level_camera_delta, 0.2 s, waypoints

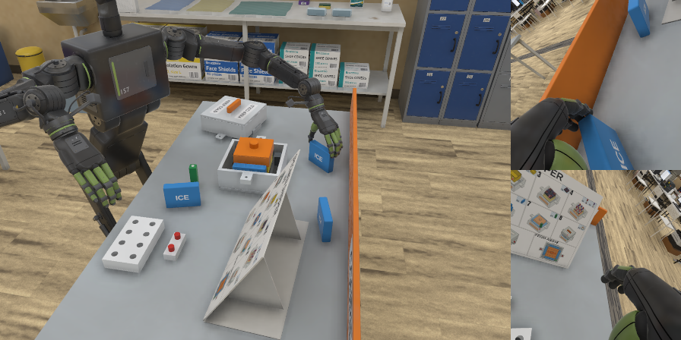R -373 567 759, 0 100 0, 77 0 -64, 96, tips 15 -25 116, 21 118 116, 4 119 118, -12 119 114, -28 112 97. L 231 785 1282, 0 100 0, -55 0 84, 96, tips 15 13 122, 21 -112 121, 4 -111 122, -12 -106 122, -29 -104 103. Base. Camera 865, -1 57 82, 100 1 0

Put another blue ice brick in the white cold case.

R500500500500500500500t500500500i500501499m500500500r500500500l500502499 L492471496499498500500t501482503i499516505m500508502r500500500l500500500 B500500500
